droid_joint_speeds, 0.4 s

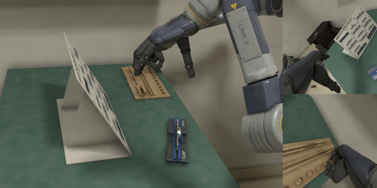R joints 65 72 -102 81 37 -59 68, 550 -417 43, -2 -3 -100, 83 -55 0, 3, tips 18 34 106, 18 60 108, 6 43 74, -10 40 66, -21 39 59. L joints 60 71 -35 111 62 -115 23, 437 320 342, 0 0 -100, -100 0 0, 96, tips 15 12 123, 21 -106 124, 4 -106 125, -13 -107 122, -28 -104 102. Torso joints 590. Base. Camera 370 1132 676, 13 -89 -44, -99 -16 3

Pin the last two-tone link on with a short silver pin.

[0.01, -0.08, -0.03, -0.05, -0.08, 0.07, 0.02, 0.97, 0.000, 0.000, 0.000, 0.000, 0.000, 0.000, 0.000, 0.000, 0.000, 0.000, 0.000, 0.000, 0.000, 0.000, 0.000, 0.00, 0.00, 0.00, 0.00, 0.00, 0.00, 0.00, 0.00, 0.000, 0.000, 0.000, 0.000, 0.000, 0.000, 0.000, 0.000, 0.000, 0.000, 0.000, 0.000, 0.000, 0.000, 0.000, 0.000, 0.000, 0.000, 0.000]
